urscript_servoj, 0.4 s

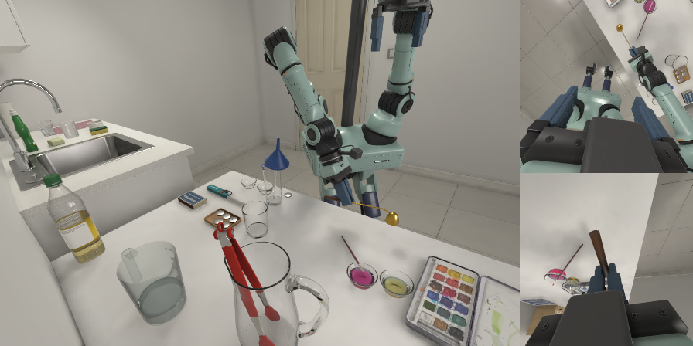R joints 21 19 17 130 138 -6 -19, 361 -165 843, 37 28 -89, -72 69 -8, 10. L joints -65 30 -27 46 -7 114 36, 295 -39 1252, 0 0 -100, 0 -100 0, 94. Torso joints 309. Camera 985 -413 1266, -90 -1 -43, 4 99 -10
servoj([0.3700, 0.3229, 0.3016, 2.2634, 2.4069, -0.1051, -0.3291]) # right
rq_move(229) # right
servoj([-1.1267, 0.5258, -0.4661, 0.7986, -0.1265, 1.9980, 0.6356]) # left
rq_move(0) # left
set_torso([0.309])

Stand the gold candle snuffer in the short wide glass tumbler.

servoj([0.0676, 0.1310, 0.0772, 2.2788, 2.1073, -0.3519, -0.1662]) # right
rq_move(255) # right
